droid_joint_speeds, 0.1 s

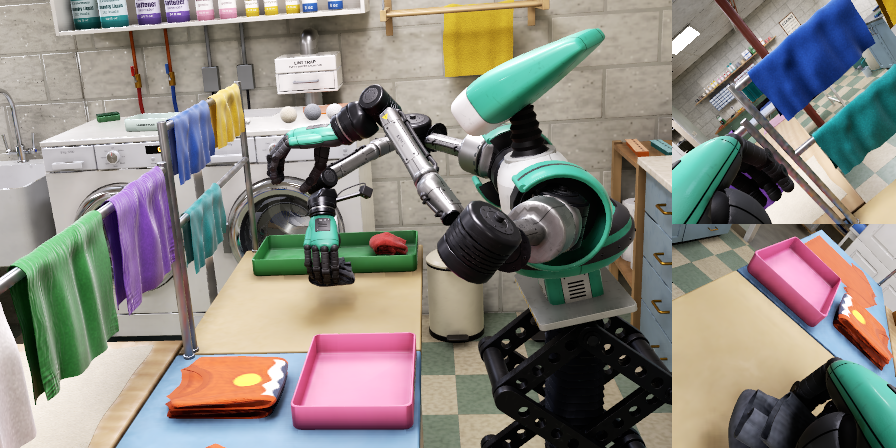R joints 115 48 -108 101 126 -54 -50, 484 -77 60, 0 0 -100, 0 100 0, 15, tips 15 28 124, 21 57 126, 4 60 125, -12 53 122, -27 54 109. L joints 111 59 -62 119 68 -78 48, 527 155 341, 41 -9 -91, -89 19 -42, 33, tips 15 -23 125, 21 -71 126, 4 -71 125, -13 -72 122, -27 -73 109. Torso joints 202. Base. Camera 369 1550 675, 6 -96 -29, -100 -4 -8

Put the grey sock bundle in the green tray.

[0.07, 0.13, 0.07, 0.04, 0.04, -0.15, -0.01, 0.86, 0.000, 0.000, 0.000, 0.000, 0.000, 0.000, 0.000, 0.000, 0.000, 0.000, 0.000, 0.000, 0.000, 0.000, 0.000, 0.00, 0.00, 0.00, -0.01, 0.00, 0.00, -0.01, 0.65, 0.000, 0.000, 0.000, 0.000, 0.000, 0.000, 0.000, 0.000, 0.000, 0.000, 0.000, 0.000, 0.000, 0.000, 0.000, 0.000, 0.000, 0.000, 0.00]
